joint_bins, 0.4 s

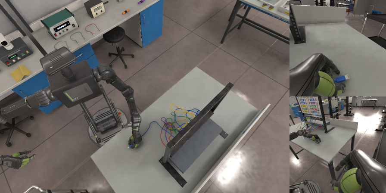R joints -44 83 55 90 -45 88 160, 332 -417 291, -34 54 -77, 85 53 0, 14, tips 15 26 124, 15 68 126, 7 43 74, -10 41 65, -22 39 60. L joints 5 21 -8 99 42 -52 30, 504 168 14, 12 -64 -76, -98 -18 -1, 14, tips 16 -26 124, 15 -68 125, 7 -44 74, -10 -40 66, -21 -39 59. Torso joints 447. Base. Camera 856 199 1322, -47 18 -87, 45 89 -6

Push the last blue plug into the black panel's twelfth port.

128 128 128 128 128 128 128 37 128 128 128 128 128 128 128 128 128 128 128 128 128 128 128 128 128 129 131 127 125 130 22 127 124 128 128 131 128 128 128 128 128 128 128 128 128 128 128 128 128 128
